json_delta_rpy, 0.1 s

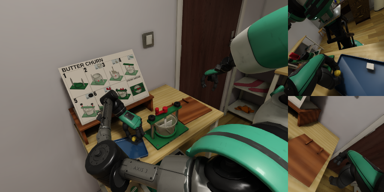R 483 -362 123, 0 1 -100, 100 -2 0, 44, tips 15 17 124, 23 77 126, 6 76 125, -10 40 66, -22 39 59. L 503 164 45, 0 0 -100, 85 53 0, 19, tips 15 -29 124, 23 -62 125, 7 -63 125, -10 -40 64, -21 -39 57. Base. Camera 16 407 601, 71 -47 -52, -59 -80 -8

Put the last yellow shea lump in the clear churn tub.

{"left": {"position": {"x": 0.1, "y": -0.5, "z": 8.4}, "rotation": {"roll": 0.0, "pitch": 0.0, "yaw": 0.3}, "grip": 0.17, "ring": {"ring_x": 0.1, "ring_y": -0.9, "ring_z": -1.1}, "little": {"little_x": -0.3, "little_y": 0.0, "little_z": -0.9}}}
